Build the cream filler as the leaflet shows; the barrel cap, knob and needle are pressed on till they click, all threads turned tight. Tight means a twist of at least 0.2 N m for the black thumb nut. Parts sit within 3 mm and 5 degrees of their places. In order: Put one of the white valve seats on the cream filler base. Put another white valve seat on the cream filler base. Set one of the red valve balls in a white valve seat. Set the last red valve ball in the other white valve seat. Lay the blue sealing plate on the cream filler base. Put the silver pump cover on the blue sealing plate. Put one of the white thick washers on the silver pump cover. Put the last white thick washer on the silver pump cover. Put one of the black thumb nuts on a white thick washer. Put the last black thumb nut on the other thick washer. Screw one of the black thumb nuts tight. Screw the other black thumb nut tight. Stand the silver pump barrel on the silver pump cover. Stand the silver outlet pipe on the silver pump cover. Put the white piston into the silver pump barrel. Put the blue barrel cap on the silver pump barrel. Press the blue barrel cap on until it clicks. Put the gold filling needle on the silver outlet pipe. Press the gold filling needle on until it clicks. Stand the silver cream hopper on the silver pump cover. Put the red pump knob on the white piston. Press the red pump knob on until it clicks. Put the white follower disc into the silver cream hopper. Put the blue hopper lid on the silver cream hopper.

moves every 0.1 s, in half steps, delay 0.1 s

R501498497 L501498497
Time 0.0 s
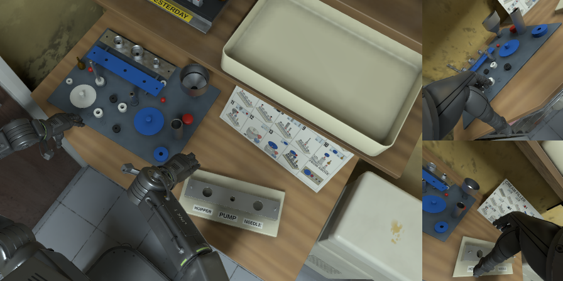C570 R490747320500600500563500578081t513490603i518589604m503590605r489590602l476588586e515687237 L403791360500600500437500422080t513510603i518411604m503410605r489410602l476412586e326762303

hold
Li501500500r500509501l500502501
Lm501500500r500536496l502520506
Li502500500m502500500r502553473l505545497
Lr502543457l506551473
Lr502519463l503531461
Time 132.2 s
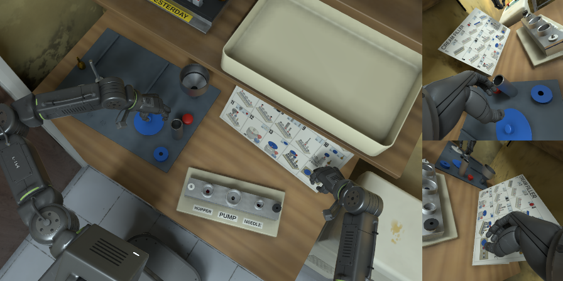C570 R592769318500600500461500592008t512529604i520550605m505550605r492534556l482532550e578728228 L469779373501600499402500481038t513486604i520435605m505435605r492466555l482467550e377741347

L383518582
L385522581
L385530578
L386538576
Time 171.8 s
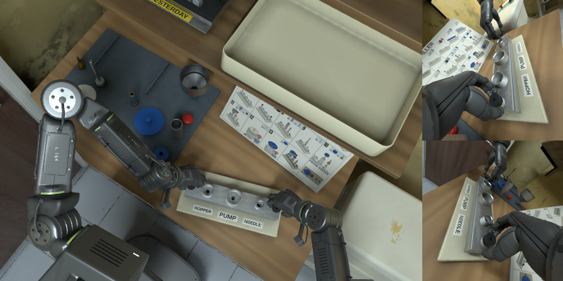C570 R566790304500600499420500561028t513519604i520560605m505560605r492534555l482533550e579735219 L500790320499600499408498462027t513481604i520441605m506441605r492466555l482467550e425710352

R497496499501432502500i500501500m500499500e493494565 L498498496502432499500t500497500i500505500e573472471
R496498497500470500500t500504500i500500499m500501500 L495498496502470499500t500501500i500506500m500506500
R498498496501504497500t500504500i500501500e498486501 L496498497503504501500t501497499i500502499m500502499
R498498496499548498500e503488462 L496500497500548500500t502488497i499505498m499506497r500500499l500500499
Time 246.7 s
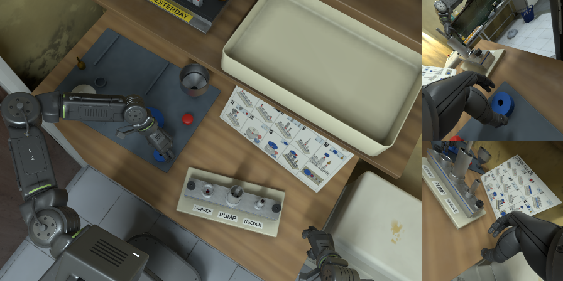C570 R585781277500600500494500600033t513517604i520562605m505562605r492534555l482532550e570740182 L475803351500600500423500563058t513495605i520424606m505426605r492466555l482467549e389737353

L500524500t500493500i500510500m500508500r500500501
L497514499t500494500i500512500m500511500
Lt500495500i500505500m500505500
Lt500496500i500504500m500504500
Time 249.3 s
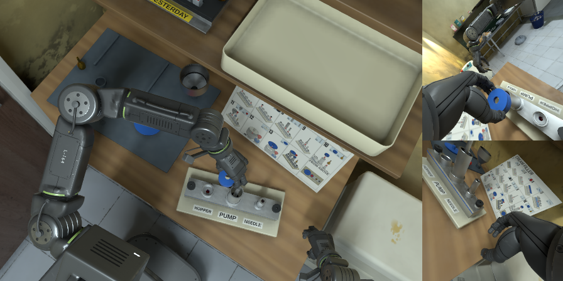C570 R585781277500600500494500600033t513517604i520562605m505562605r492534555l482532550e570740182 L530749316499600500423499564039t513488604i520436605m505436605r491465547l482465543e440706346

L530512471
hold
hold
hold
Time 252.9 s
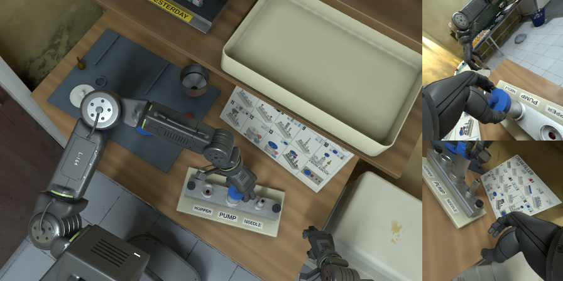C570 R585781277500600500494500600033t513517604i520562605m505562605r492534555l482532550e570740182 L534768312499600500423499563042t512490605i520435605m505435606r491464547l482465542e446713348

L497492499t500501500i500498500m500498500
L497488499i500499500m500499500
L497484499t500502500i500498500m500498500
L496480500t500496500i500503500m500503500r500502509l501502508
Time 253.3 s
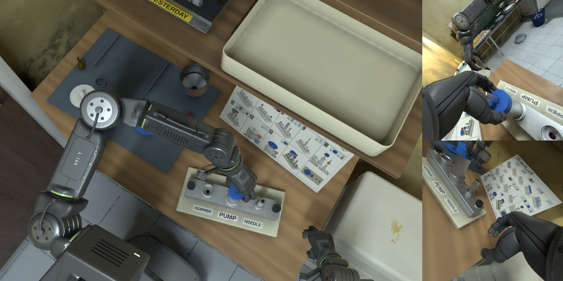C570 R585781277500600500494500600033t513517604i520562605m505562605r492534555l482532550e570740182 L534767312499600500423499563045t512491605i520433605m505433606r491464547l482465542e446712348

L496484500t500490500i500505500m500505500
Lt500488500i500505500m500505500l500501506
Lt500495500i500506500m500505500
Lt500496500i500505500m500505500
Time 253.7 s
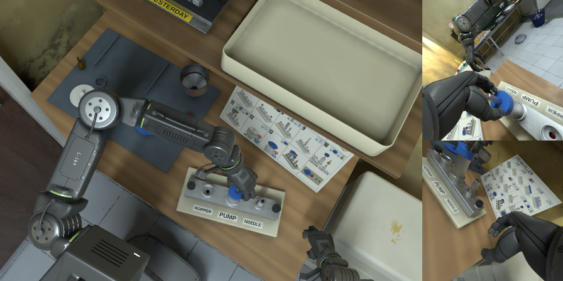C570 R585781277500600500494500600033t513517604i520562605m505562605r492534555l482532550e570740182 L534765312499600500423499563030t512481605i520438606m505439606r491466556l482467550e446712347

L497500499t501485496i499509498m500509497r500500499l500500499
L497502499t500499500i500502500m500502500r501500500l501500500
Lt500502500r501500500
L497502499r500500501
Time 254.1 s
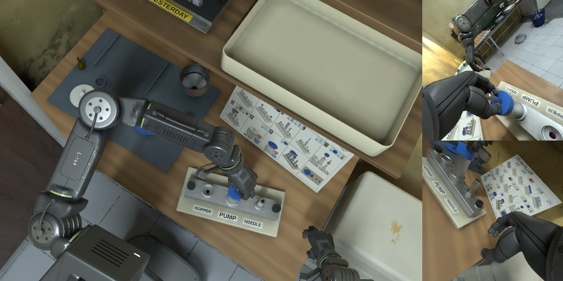C570 R585781277500600500494500600033t513517604i520562605m505562605r492534555l482532550e570740182 L534765312499600500423499563018t513475604i520444605m505444605r492466555l482467550e446712347

L497502499r499500500e503496496
L497504499
L497504499
L496506500
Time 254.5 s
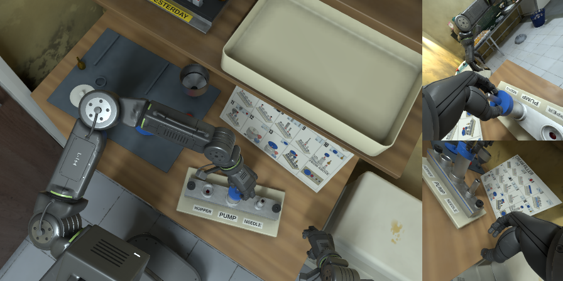C570 R585781277500600500494500600033t513517604i520562605m505562605r492534555l482532550e570740182 L534765312499600500423499563024t512479604i520443605m505443605r491466556l483467550e446711347

L496510500
L496516500
L496520500i500499500
L496526500m501499500
L496530502t501500501
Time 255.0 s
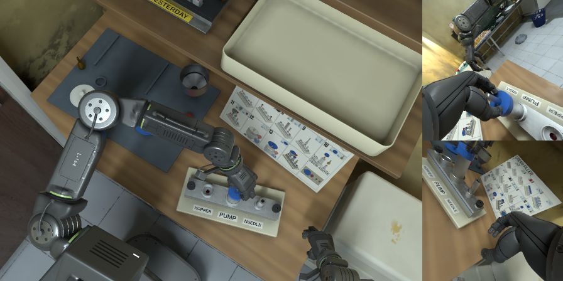C570 R585781277500600500494500600033t513517604i520562605m505562605r492534555l482532550e570740182 L534766312500600499423500563024t512479604i520443605m505443605r491466556l483467550e446711347

L496532502
L496534502t501499501
L497536499
Li500498501
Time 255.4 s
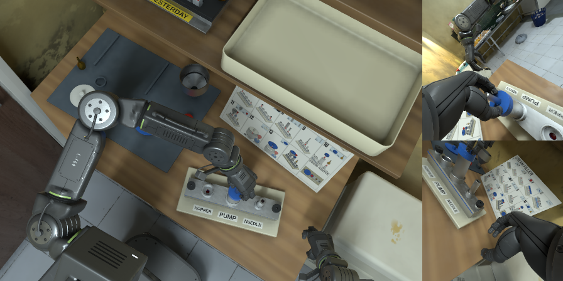C570 R585781277500600500494500600033t513517604i520562605m505562605r492534555l482532550e570739182 L534766312500600500422500563024t512479604i520443605m506443605r491466556l483467550e447712347

Lm500498501
L496536502t502499501
Li501498501
Lt503499501
hold
L498532501
L498522501i501497501
L498512501t503500501m499498502
L496502502
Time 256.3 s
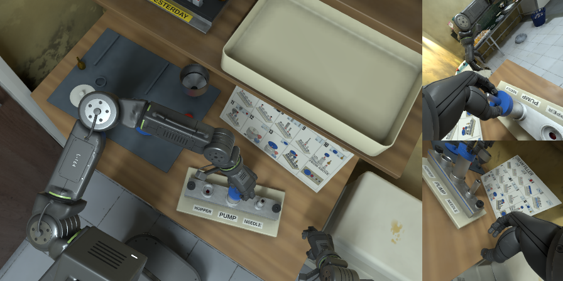C570 R585781277500600500494500600033t513517604i520562605m505562605r492534555l482532550e570740182 L534766312499600500423499563023t512479605i520443605m506443605r491466556l483467550e447712347

L496484500t503500501i501497501
L496458500e493480495
L486432507t501500500i500499500e483470493
L470418520500498500500t499500499i499501499m500500499e465468498
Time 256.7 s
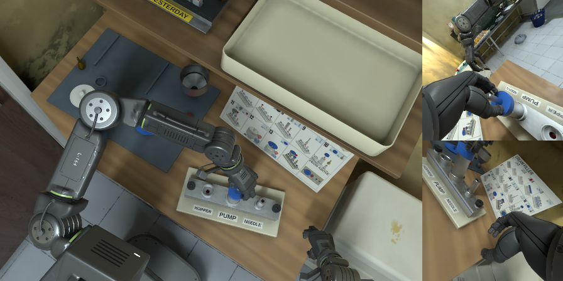C570 R586781277500600500494500600033t513517604i520562605m505562605r492534555l482532550e570740182 L534764313499600500423499564026t515479605i521440606m505441607r491466556l483467550e446711347

L445426542500492500500t498501499e439474509
L420448567500480500500e408482519
L402472585500470500500t499502500e384488520
L394486594500464500500e373494517
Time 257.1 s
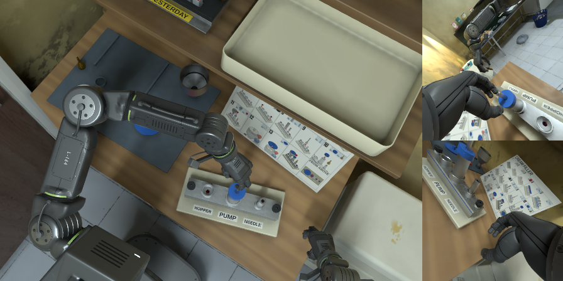C570 R585781277500600500494500600033t513517604i520562605m505562605r492534555l482532550e570740182 L525751320499600500419499558026t513480605i520441605m505441606r491466556l483467550e432706349

L393496597500460500500i500499500m501499500e375502512
L394504599500460500500e379510507
L395514601501460502500t500501500e384520502
L397524601501460502500e391528499
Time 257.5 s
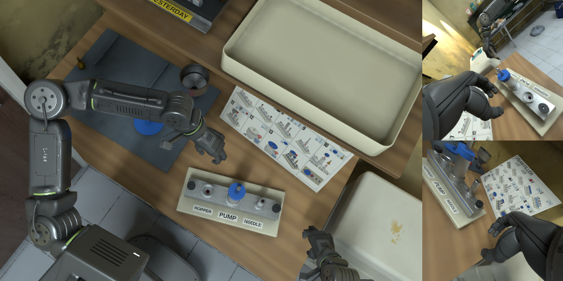C570 R585781277500600500494500600033t513517604i520562605m505562605r492534555l482532550e570740182 L508751337500600499408500539027t513481605i520440605m506440606r491466556l483467550e410707350

L400532602501460502500t500501500i500499501m500499500e398534495
L403540603501460502500t500501500i500499501e405538491
L405544602501460502500t500502500i500499500m500498500e413542489
L405548599501460502500e421544487
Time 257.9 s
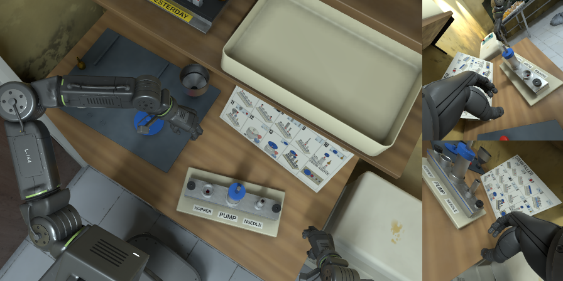C570 R585781277500600500494500600033t513517604i520562605m505562605r492534555l482532550e570740182 L492756354500600499401500517030t513482605i520439606m506439606r491466556l483467550e394713349

L405550599501458502500i500499500
L405552599501458502500i500499500
L403552599501458502500t500501500i500498500m500499500
L402550597503460501500
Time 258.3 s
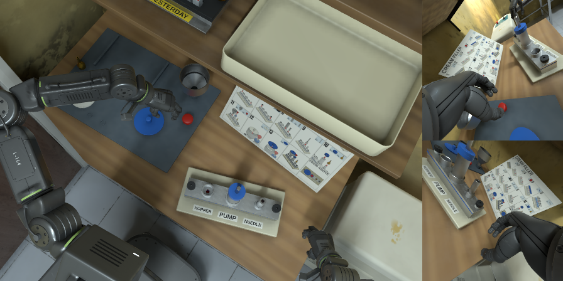C570 R585781277500600500494500600033t513517604i520562605m505562605r492534555l482532550e570740182 L476764370500600499400500493032t513483605i520438606m506438606r491466556l483467550e381721347

L399548596503460501500t500501500
L398546594503460501500t500501500
L395544593501458502500t500502500i500499500m500499500
L393542593501458502500t500501500
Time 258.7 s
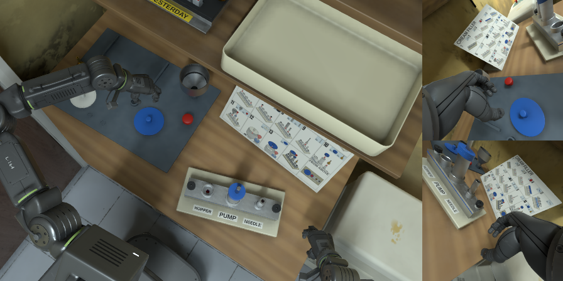C570 R585781277500600500494500600033t513517604i520562605m505562605r492534555l482532550e570740182 L460772386500600499404500471034t513484605i520437606m506437606r491466556l483467550e373730343

L392540591501458502500t500501500i500499500m500499500
L388538588501460502500t500501500
L387536586501460502500i500499500m500499500
L386534587501460502500t500501500
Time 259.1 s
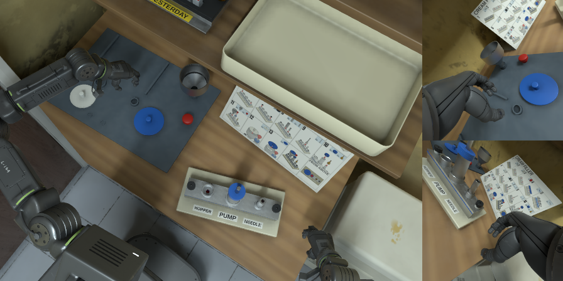C570 R585781277500600500494500600033t513517604i520562605m505562605r492534555l482532550e570740182 L442778401500600499414500449036t512485605i520436606m506436606r491466556l483467550e367736340

L385534586503458501500t500502500i500499500m500498500
L384532584504458503500i500499500
L383532582504458503500i500499500
L382532580501460502500
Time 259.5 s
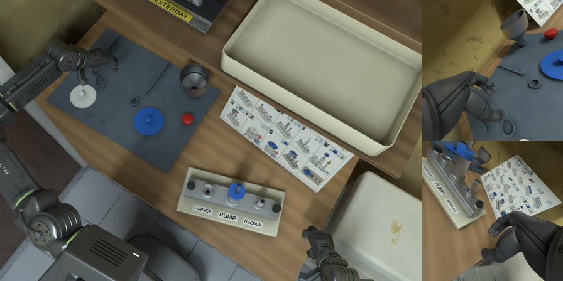C570 R585781277500600500494500600033t513517604i520562605m505562605r492534555l482532550e570740182 L426783414500600499426500433039t512487605i520435606m506434606r491466556l483467550e366738338

L382532580501460502500
L383532578501460502500
L400538564504466503500
L436546541504476503500
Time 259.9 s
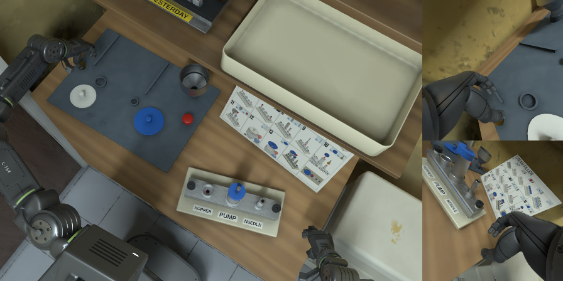C570 R585781277500600500494500600033t513517604i520562605m505562605r492534555l482532550e570740182 L404790429501600499445499416040t512487605i520435606m506434606r491466556l483467550e368739341

L467544519
L488530507
hold
hold
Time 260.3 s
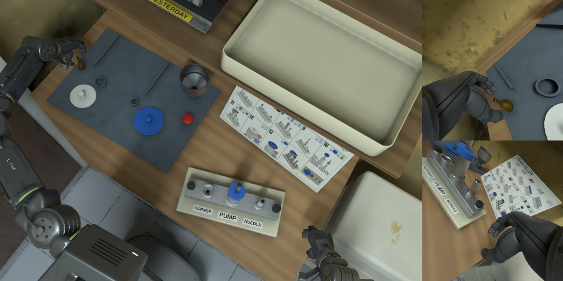C570 R585781277500600500494500600033t513517604i520562605m505562605r492534555l482532550e570740182 L398796433500600500452500412040t512487605i520435606m506434606r491466556l483467550e370740342

L499498498500500500500
hold
hold
L501512497
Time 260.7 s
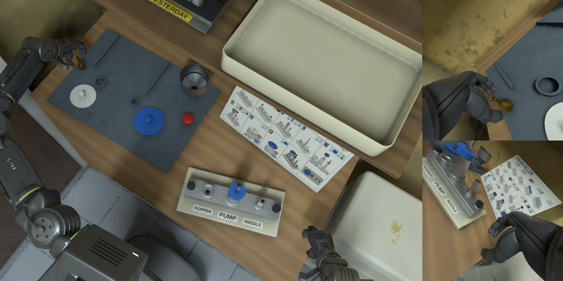C570 R585781277500600500494500600033t513517604i520562605m505562605r492534555l482532550e570740182 L398796433500600500452500412040t512487605i520435606m506434606r491466556l483467550e370740342

L501526497t500499500i500501500m499501500
L501538497
L501540497t500498500
L501540497i500501500m500501500
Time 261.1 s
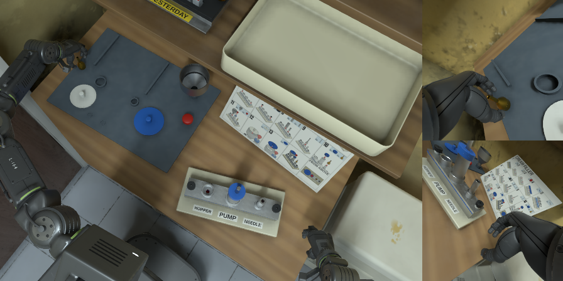C570 R585781277500600500494500600033t513517604i520562605m505562605r492534555l482532550e570740182 L398802433500600500452500412038t512486605i520435606m505435606r491466556l483467550e371741343

L501534497t500497500i500503500m500504500
L501522497t500492500i500509500m500509500
L499512498t500493500i500507500m500507500
Lt501494499i500503499m500503499r500500499l500500499
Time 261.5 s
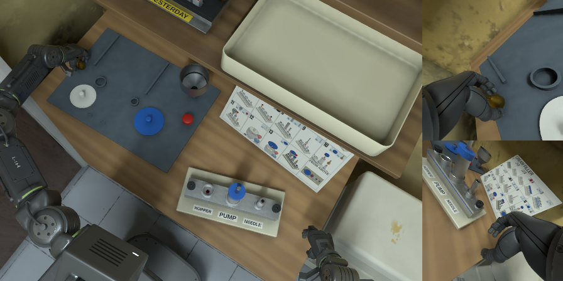C570 R585781277500600500494500600033t513517604i520562605m505562605r492534555l482532550e570740182 L399807433500600500452500412025t512480605i520442606m505442606r491466556l483467550e372742344

Lt500499500i500503500m500503500r501500500l499500500
Lt500498499m500502499
Lt500492498i499506499m500505498r500500499l500500499
Lt501485496i499507498m500507497r500500497l501500498
